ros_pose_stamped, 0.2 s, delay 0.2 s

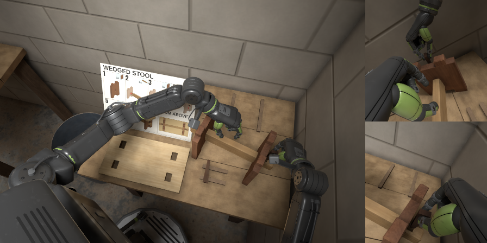R 623 -190 221, 0 31 -95, 95 31 10, 0, tips 14 37 124, 16 56 125, 6 45 63, -10 43 56, -22 41 51. L 546 -37 271, -5 -22 -97, -51 84 -16, 19, tips 15 -23 125, 15 -71 126, 6 -43 74, -10 -40 66, -21 -39 60. Base. Camera 203 -159 1036, 33 32 -89, 67 -74 -2
right_pose: {position: {x: 0.6233, y: -0.1897, z: 0.2213}, orientation: {x: -0.575, y: -0.803, z: -0.128, w: 0.092}}
right_gripper: {position: 0.0000}
right_thumb: {thumb_x: 0.0143, thumb_y: 0.0374, thumb_z: 0.1242}
right_index: {index_x: 0.0161, index_y: 0.0564, index_z: 0.1251}
right_middle: {middle_x: 0.0064, middle_y: 0.0450, middle_z: 0.0630}
right_ring: {ring_x: -0.0102, ring_y: 0.0428, ring_z: 0.0560}
right_little: {little_x: -0.0218, little_y: 0.0414, little_z: 0.0510}
left_pose: {position: {x: 0.5461, y: -0.0370, z: 0.2713}, orientation: {x: 0.263, y: -0.958, z: 0.101, w: 0.055}}
left_gripper: {position: 0.0194}
left_thumb: {thumb_x: 0.0152, thumb_y: -0.0230, thumb_z: 0.1246}
left_index: {index_x: 0.0148, index_y: -0.0713, index_z: 0.1257}
left_middle: {middle_x: 0.0063, middle_y: -0.0434, middle_z: 0.0738}
left_ring: {ring_x: -0.0098, ring_y: -0.0403, ring_z: 0.0660}
left_little: {little_x: -0.0211, little_y: -0.0391, little_z: 0.0598}
base: {forward: 0.0000, left: 0.0000, turn_left: 0.000}

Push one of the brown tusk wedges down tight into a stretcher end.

right_pose: {position: {x: 0.6231, y: -0.1889, z: 0.2206}, orientation: {x: -0.569, y: -0.807, z: -0.133, w: 0.088}}
right_thumb: {thumb_x: 0.0161, thumb_y: 0.0568, thumb_z: 0.1163}
right_index: {index_x: 0.0201, index_y: 0.0370, index_z: 0.1164}
right_middle: {middle_x: 0.0064, middle_y: 0.0448, middle_z: 0.0635}
right_ring: {ring_x: -0.0106, ring_y: 0.0424, ring_z: 0.0556}
right_little: {little_x: -0.0213, little_y: 0.0413, little_z: 0.0512}
left_pose: {position: {x: 0.5460, y: -0.0369, z: 0.2713}, orientation: {x: 0.263, y: -0.958, z: 0.101, w: 0.055}}
left_gripper: {position: 0.0196}
left_thumb: {thumb_x: 0.0154, thumb_y: -0.0226, thumb_z: 0.1247}
left_index: {index_x: 0.0151, index_y: -0.0708, index_z: 0.1258}
left_middle: {middle_x: 0.0063, middle_y: -0.0436, middle_z: 0.0741}
left_ring: {ring_x: -0.0099, ring_y: -0.0402, ring_z: 0.0660}
left_little: {little_x: -0.0207, little_y: -0.0392, little_z: 0.0592}
